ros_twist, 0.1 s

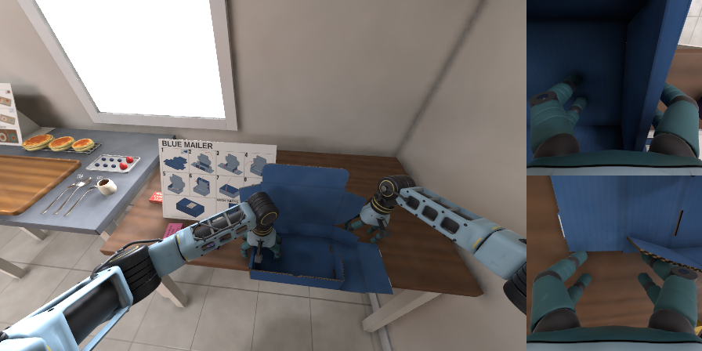R 531 -302 812, -4 13 -99, 5 99 13, 69, tips 19 -43 131, 19 43 131, -19 43 131, -19 -43 131. L 450 34 797, 0 2 -100, 5 100 2, 83, tips 19 50 131, 19 -50 131, -19 -49 131, -19 50 131. Base. Head 4 42. Camera 135 5 1420, 74 5 -67, 7 -100 0

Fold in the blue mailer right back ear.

right_twist: {linear: {x: -0.102, y: 0.091, z: 0.011}, angular: {x: -0.10, y: -0.30, z: -0.01}}
right_gripper: {position: 0.069}
right_thumb: {thumb_x: 0.000, thumb_y: 0.000, thumb_z: 0.000}
right_index: {index_x: 0.000, index_y: 0.000, index_z: 0.000}
right_middle: {middle_x: 0.000, middle_y: 0.000, middle_z: 0.000}
right_ring: {ring_x: 0.000, ring_y: 0.000, ring_z: 0.000}
left_twist: {linear: {x: 0.000, y: 0.000, z: 0.000}, angular: {x: 0.00, y: 0.00, z: 0.00}}
left_gripper: {position: 0.087}
left_thumb: {thumb_x: 0.000, thumb_y: 0.000, thumb_z: 0.000}
left_index: {index_x: 0.000, index_y: 0.000, index_z: 0.000}
left_middle: {middle_x: 0.000, middle_y: 0.000, middle_z: 0.000}
left_ring: {ring_x: 0.000, ring_y: 0.000, ring_z: 0.000}
cmd_vel: {linear: {x: 0.000, y: 0.000}, angular: {z: 0.00}}
head: {pan: 0.00, tilt: 0.00}
